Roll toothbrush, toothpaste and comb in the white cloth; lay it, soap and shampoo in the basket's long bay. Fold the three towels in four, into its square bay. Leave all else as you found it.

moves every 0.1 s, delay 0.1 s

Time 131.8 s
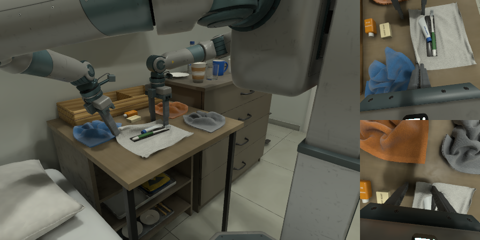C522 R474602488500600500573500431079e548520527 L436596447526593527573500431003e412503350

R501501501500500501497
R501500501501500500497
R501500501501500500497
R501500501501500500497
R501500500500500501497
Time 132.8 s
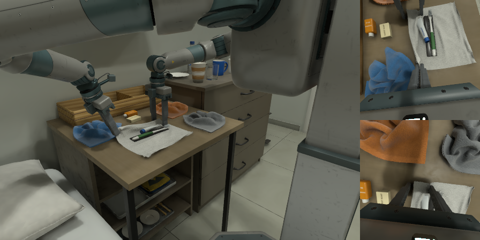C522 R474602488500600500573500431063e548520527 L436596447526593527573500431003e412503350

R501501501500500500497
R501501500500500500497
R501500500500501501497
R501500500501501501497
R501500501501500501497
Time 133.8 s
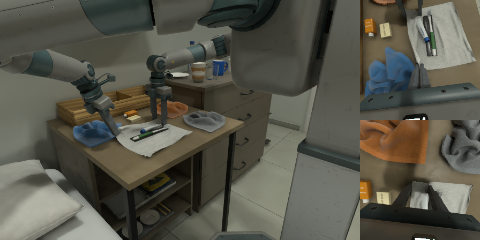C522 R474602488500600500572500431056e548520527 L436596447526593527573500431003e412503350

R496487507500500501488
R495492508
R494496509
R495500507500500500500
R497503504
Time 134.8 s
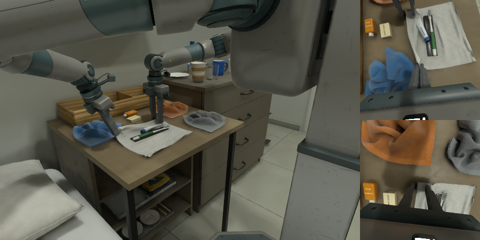C522 R471602492500600500572500431036e547519527 L436596447526593527573500431003e412503350

hold
R503500498500500500497
R504500497
R505500496500500500497
R506500496
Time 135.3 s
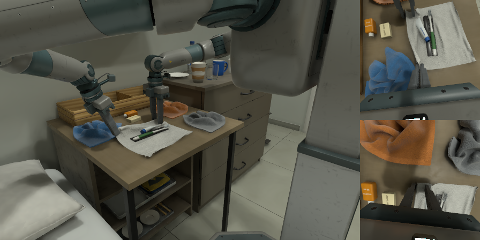C522 R471602492500600500572500431033e547519527 L436596447526593527573500431003e412503350

R506500496500500500497
R505499496
R504499497500500501497
R504499498
R503499499500500500497
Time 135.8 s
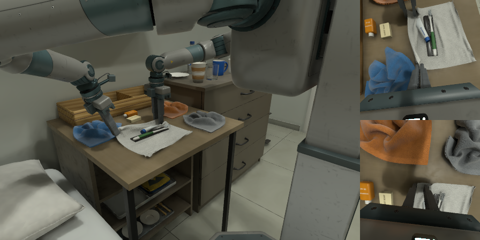C522 R473602490500600500572500431024e548519527 L436596447526593527573500431003e412503350

R503499499500500500500
R502499499500500500497
hold
R501499500500500500497
hold
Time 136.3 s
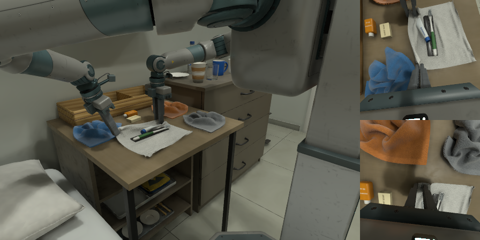C522 R474602490500600500572500431018e549519528 L436596447526593527573500431003e412503350

R501499500500500500497
hold
R502499499500500500497
hold
R502499500500500500497
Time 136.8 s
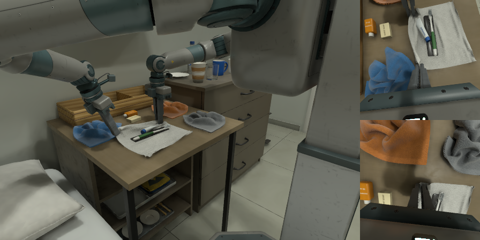C522 R474602490500600500572500431009e549519528 L436596447526593527573500431003e412503350

R501499500
R501499500500500500497
hold
hold
R501499500500500501507
hold
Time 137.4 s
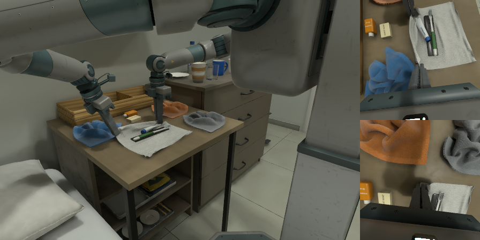C522 R474602490500600500572500431003e548519528 L436596447526593527573500431003e412503350

hold
R501499500500500500500
hold
hold
hold
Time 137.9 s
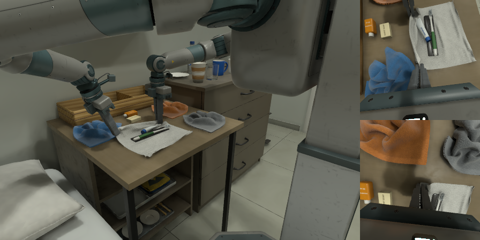C522 R474602490500600500572500431003e549519528 L436596447526593527573500431003e412503350

hold
R499492502501500501500 L501497500498500504500
R496484505 L502496499496500507500
R496478506502500502500 L502494499494499510500
R497478505502500502500 L503493499493499510500
R500479502503500503500 L504493498494499510500
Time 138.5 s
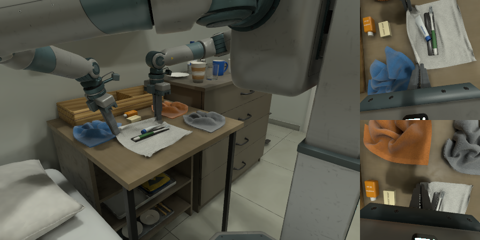C522 R472597491499600501572502431003e548517528 L436595447519595523573502432003e412501352

R501480499503500503500 L504492497495499511500
R504480496503500504500 L505491496495500511500
R507481494503500504500 L506490496496500511500
R510483492503500504500 L507489495496499510500
R511484491503500503500 L507490495496499510500
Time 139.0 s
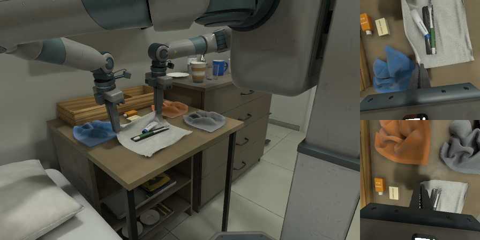C522 R474589490493600506572509431003e550512531 L438592446502599516573509432003e411497359

R509489493 L505492496
L503495497498500504500
hold
hold
hold
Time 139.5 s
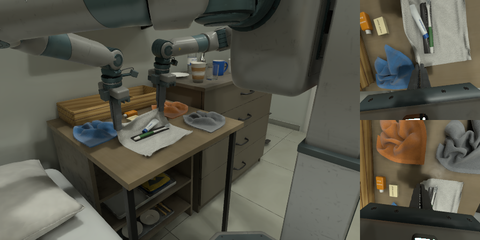C522 R476586488492599508572512431003e551511532 L439590444496599513573512432003e411495361

R506496497502500502500 L504497496500500503500
R511493494503500503500 L506495493500500506500
R515493491504500505500 L507495490500500508500
R516494489504500505500 L508495490500500509500
R515496489505500505500 L508497490502500508500
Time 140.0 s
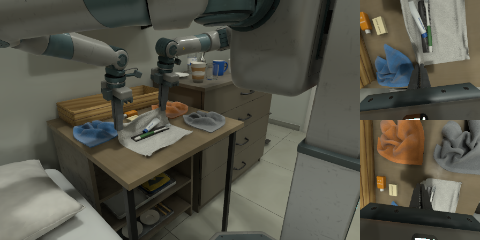C522 R479584486487598512571517432003e552511533 L441589442489599513572517432003e411495362

R515498488506500505500 L509498490504500507500e500500498
R515500488506500506500 L510499489505500507500e500504495
R514501487506500506500 L510499490506500506500e500505493
R511500491 L508499493
hold
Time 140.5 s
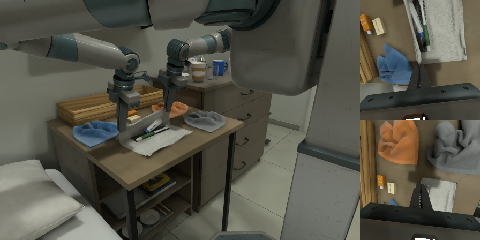C522 R484584481480596519570528434003e553513532 L444588438480596519570527434003e411496360

L502499499501500501500
R501500500 L501499500
hold
R501499499500500501500
hold
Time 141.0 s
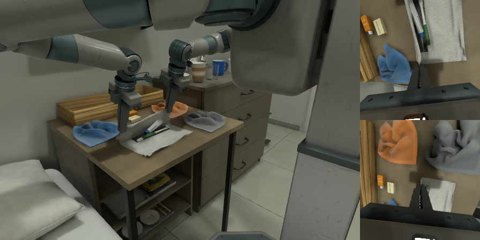C522 R485584481479596520569529434003e553513532 L444588438479596520569529434003e411497359

hold
hold
R506504496504500503500 L505502496503500504500
R510507491507500506500 L510504492506500507500
R513511488509500509500 L514506488508500509500
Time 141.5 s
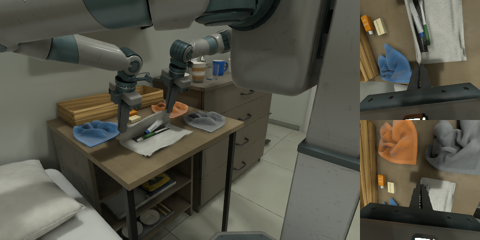C522 R486585480477595521569531434003e553514532 L445589437477595522569531434003e411497359

R512511488509500510500 L514506488509500510500
R511511489508500509500 L512507490508500509500
R509512491507500507500 L511508492507500508500
R508513493506500506500 L509509493506500506500
R507514494506500506500 L509510494506500506500
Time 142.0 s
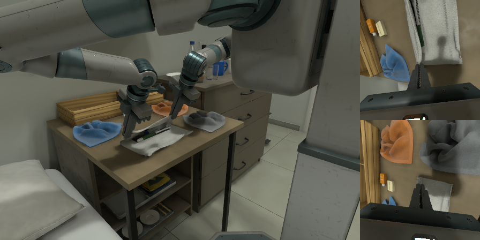C522 R490591475466588533564548439003e552523528 L450592433465588533563548439003e413508358

R506515494506500506500e498515493 L507511495506500506500
R505515495505500506500e494508493 L506510496506500506500
R504511497504500504500e494502496 L504507497
hold
hold
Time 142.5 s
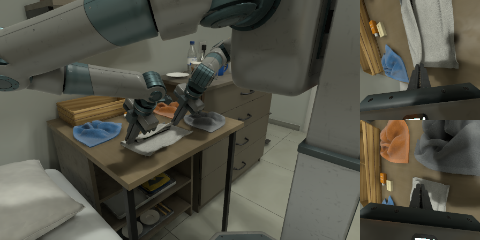C522 R492596474460583539560556443003e550527525 L452596431460583539560556443003e415515357

hold
hold
R499499501500500500490 L499500502500500500490
R497499503500500500510 L497501504500500500510
R497499503500500500509 L497501504500500500509
